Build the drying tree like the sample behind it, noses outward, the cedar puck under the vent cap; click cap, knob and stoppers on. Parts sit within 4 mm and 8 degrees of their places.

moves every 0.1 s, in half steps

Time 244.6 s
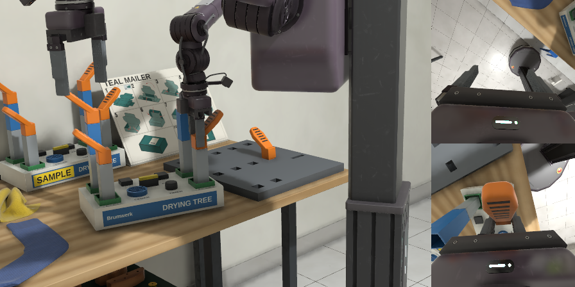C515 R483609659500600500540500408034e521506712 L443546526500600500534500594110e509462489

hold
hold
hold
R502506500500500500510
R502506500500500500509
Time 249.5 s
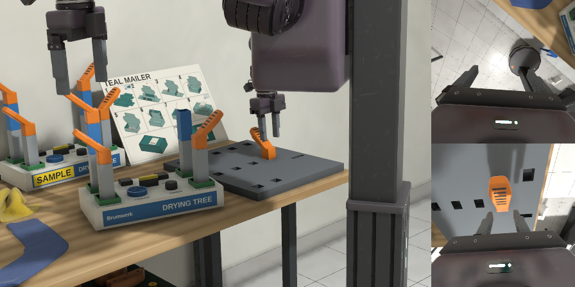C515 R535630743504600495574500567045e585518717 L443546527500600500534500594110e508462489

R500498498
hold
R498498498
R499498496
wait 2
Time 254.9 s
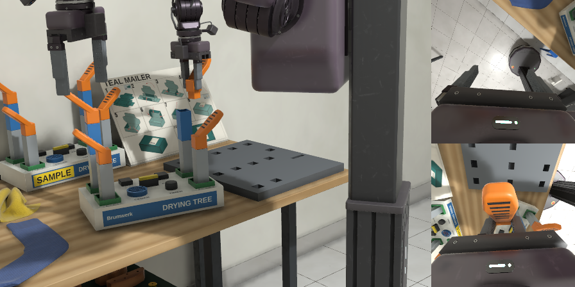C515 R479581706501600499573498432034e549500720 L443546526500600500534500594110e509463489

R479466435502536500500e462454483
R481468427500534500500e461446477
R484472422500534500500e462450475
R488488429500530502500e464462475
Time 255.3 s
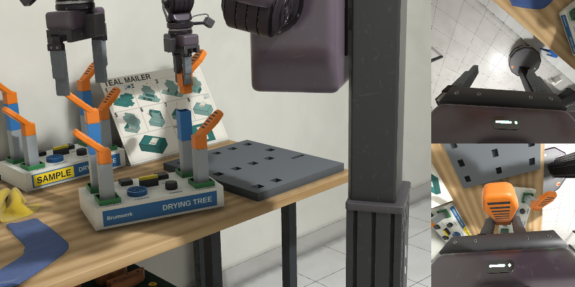C515 R474574690501600500553499415034e541489716 L443546526500600500534500594110e509462489

R494504444500522502500
R499512469500516500500
R502514488500510500500
R500508498
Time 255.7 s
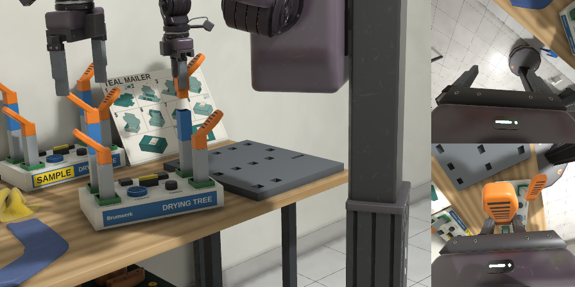C515 R472576682500600500541500409034e536487714 L443546526500600500534500594110e509462489

hold
hold
hold
hold
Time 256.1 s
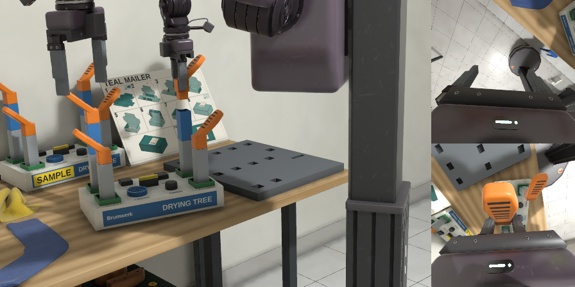C515 R472577682500600500541500409034e536487714 L443546526500600500534500594110e509462489

hold
R506500503
hold
hold
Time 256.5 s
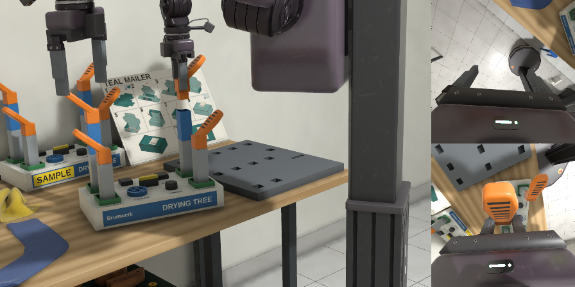C515 R473577682500600500541500409034e537487714 L443546526500600500534500594110e509462489

hold
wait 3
R502518498
R504534499
R504532501
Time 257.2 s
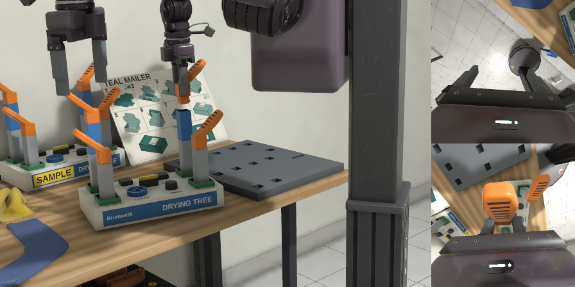C515 R473581682500600500541500409034e536489714 L443546526500600500534500594110e509462489

R502524500
R502518500
R502516500
R502518500
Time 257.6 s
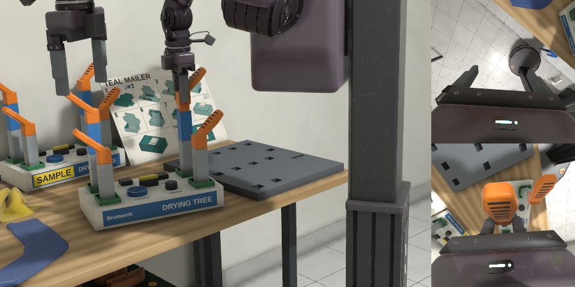C515 R473586682500600500541500409034e535491714 L443546526500600500534500594110e509462489

R502520500
R502520500
R502516500
R502508498
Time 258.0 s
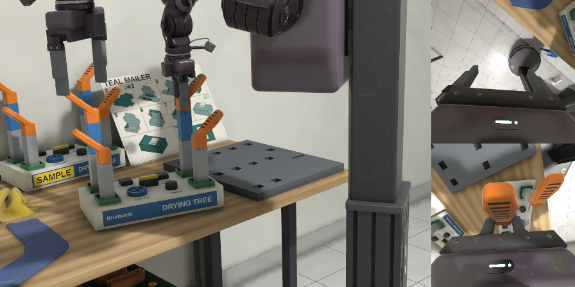C515 R473590682500600500541500409034e533493715 L443546526500600500534500594110e509462489

hold
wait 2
R502504498498500500510
R504504499498500500508
hold
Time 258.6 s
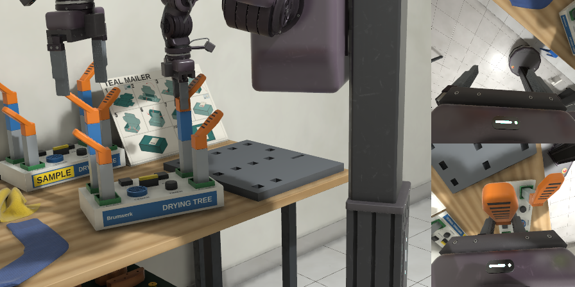C515 R473590682500600500541500409034e533493714 L443546526500600500534500594110e508462489

hold
hold
R502502500
R502486500e501488496
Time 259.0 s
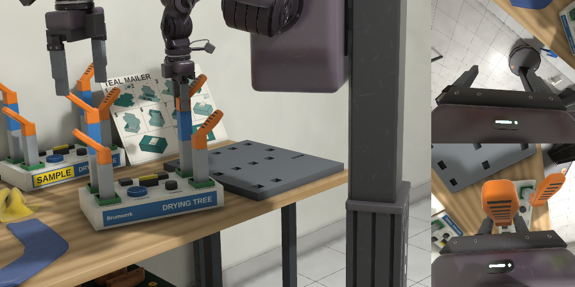C515 R473590682500600500541500409042e533493715 L443546526500600500534500594110e509462489

R504462499
R505438495
R506422491
R510434469
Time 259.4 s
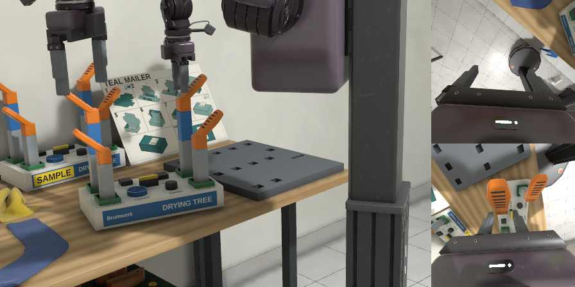C515 R473576680500600500541500409042e536488714 L443546526500600500534500594110e509463489

R520468434e484478485
R525502415500500500518e469486482
R526520411e460494483
R525524419
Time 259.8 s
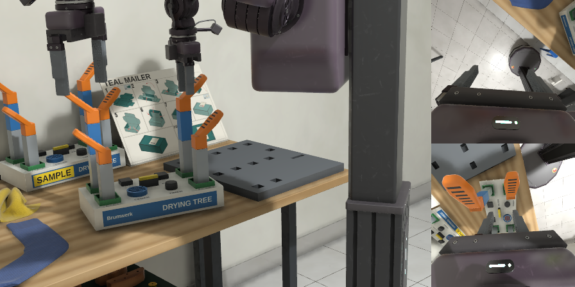C515 R478576664500600500541500409042e531485711 L443546526500600500534500594110e508462489

R522522435
R516516454
R511508474
R508504487
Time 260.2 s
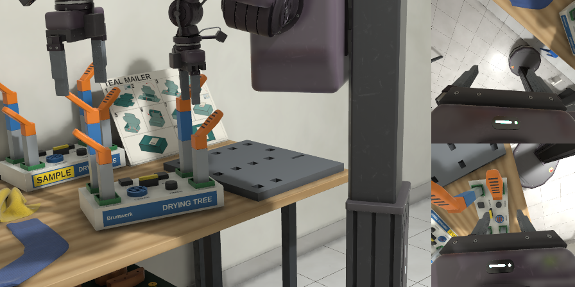C515 R481580653500600500541500409060e524485707 L443546526500600500534500594110e509462489

hold
hold
hold
hold
